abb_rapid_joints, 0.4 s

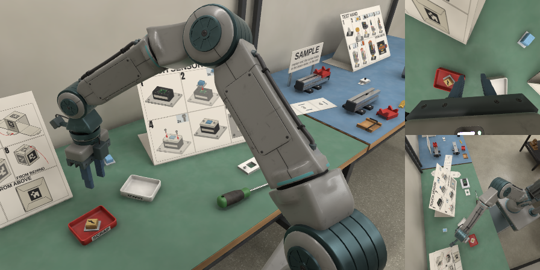R joints 21 46 36 88 -30 57 5, 633 24 83, 0 0 -100, 32 -95 -1, 38. Torso joints 459. Base. Camera 29 373 636, 50 -67 -54, -79 -61 2
MoveAbsJ [20.9,45.8,35.9,87.7,-29.9,56.6,5.2], vmax, fine, tool0;
g_MoveTo 38.0;
Set_torso [459.2];
Set_base [0.0,0.0,0.0];

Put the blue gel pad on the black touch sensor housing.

MoveAbsJ [20.2,54.9,29.9,66.3,-26.0,65.5,10.9], vmax, fine, tool0;
Set_base [0.0,-0.1,0.0];
